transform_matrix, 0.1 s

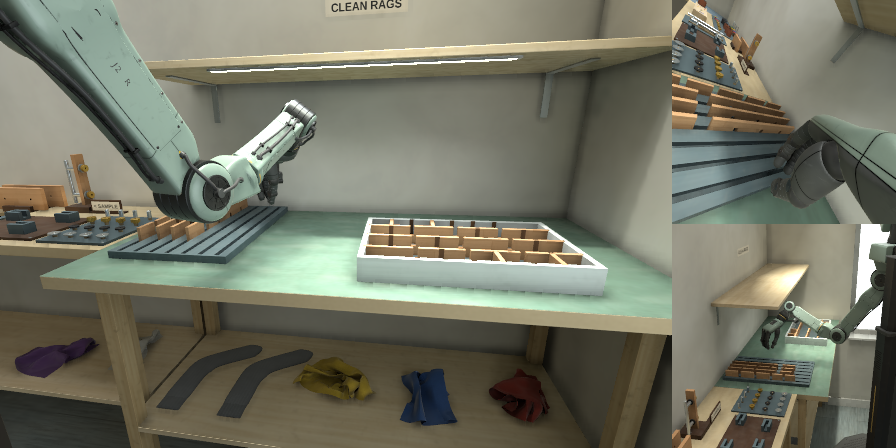R 427 511 98, -4 16 -99, -24 96 16, 16, tips 19 38 149, 31 73 150, 8 73 150, -13 48 80. Base. Camera 255 -464 295, 35 89 -28, 93 -37 -2
matrix: -0.969 -0.244 -0.037 0.427 -0.247 0.956 0.160 0.511 -0.004 0.164 -0.986 0.098; gripper: 0.016; thumb: 0.019 0.038 0.149; index: 0.031 0.073 0.150; middle: 0.008 0.073 0.150; ring: -0.013 0.048 0.080
base: 0.000 0.000 0.000

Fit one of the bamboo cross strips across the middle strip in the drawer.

matrix: -0.875 -0.475 -0.092 0.389 -0.484 0.861 0.154 0.543 0.006 0.179 -0.984 0.098; ring: -0.013 0.048 0.079
